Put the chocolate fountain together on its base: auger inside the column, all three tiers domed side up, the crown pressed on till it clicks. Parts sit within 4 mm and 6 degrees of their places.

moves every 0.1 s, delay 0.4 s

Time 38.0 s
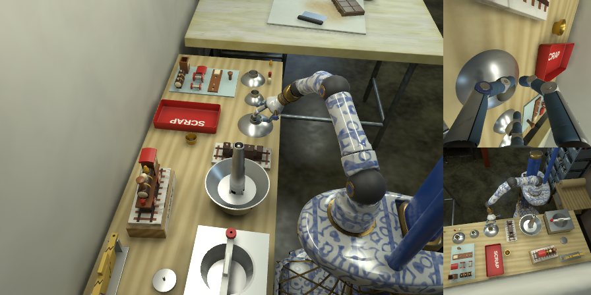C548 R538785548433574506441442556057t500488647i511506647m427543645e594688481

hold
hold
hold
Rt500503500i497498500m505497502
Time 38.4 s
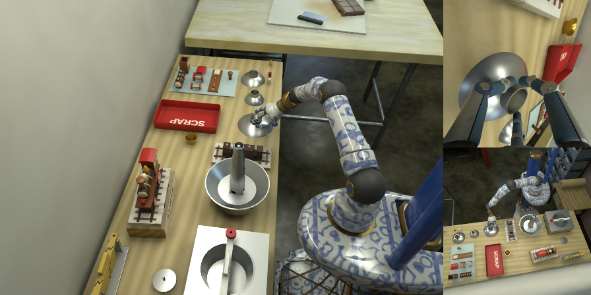C548 R538792548433574506441442556057t500488647i511506647m427543645e593693483

R500500500t500506500i495497500m507496502
Rm506496501
Rt500505500i495497500m504498500
Rm503498499
Rt500503499m503498500
Rm504498500
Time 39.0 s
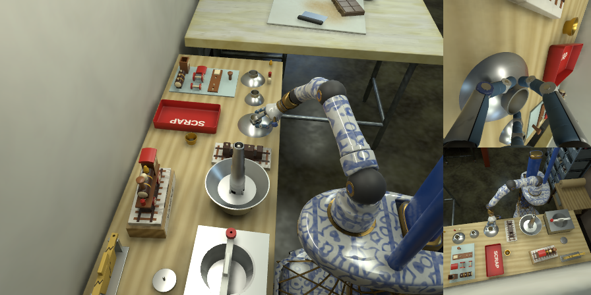C548 R539792548433574506441442556048t500492647i508505647m432540647e593693483

Rt500505498i494496497m503499501
Rt500506497i492495495m504498501
Rt500506497i492494495m504498501
hold
Ri494494496
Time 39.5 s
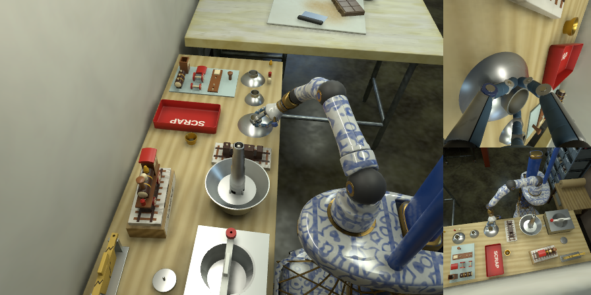C548 R539792548433574506441442556042t500493648i506505649m436537647e593693483

hold
Rt500504498i494495496
hold
Rt500506496i491493494m505497501
